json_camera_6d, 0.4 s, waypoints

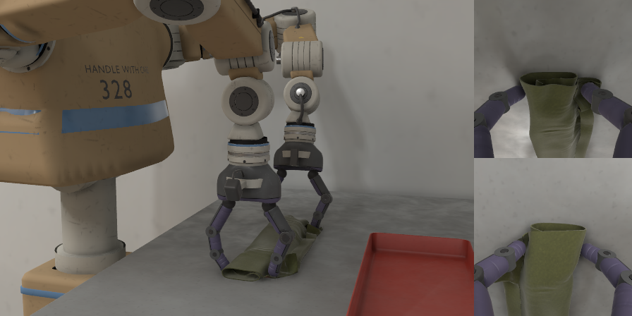R 17 153 817, 1 99 14, -95 -4 32, 58, tips 0 -37 146, 0 37 147. L 107 118 1051, -7 100 -6, 94 4 -33, 59, tips 0 38 146, 0 -37 146. Base. Camera 286, 0 -99 -15
{"right": {"position": [0.017, 0.153, 0.817], "rotation": [-0.327, 0.137, -0.935, -0.945, -0.042, 0.324], "gripper": 0.058, "thumb": [0.000, -0.037, 0.146], "index": [0.000, 0.037, 0.147]}, "left": {"position": [0.107, 0.118, 1.051], "rotation": [0.325, 0.078, 0.943, 0.943, 0.045, -0.329], "gripper": 0.059, "thumb": [0.000, 0.038, 0.146], "index": [0.000, -0.037, 0.146]}, "base": [0.000, 0.000, 0.000]}

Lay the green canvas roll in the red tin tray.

{"right": {"position": [0.017, 0.154, 0.817], "rotation": [-0.327, 0.137, -0.935, -0.945, -0.044, 0.324], "gripper": 0.043, "thumb": [0.000, -0.030, 0.146], "index": [0.000, 0.029, 0.147]}, "left": {"position": [0.106, 0.119, 1.051], "rotation": [0.324, 0.077, 0.943, 0.943, 0.049, -0.328], "gripper": 0.045, "thumb": [0.000, 0.032, 0.146], "index": [0.000, -0.030, 0.146]}, "base": [0.000, 0.000, 0.000]}
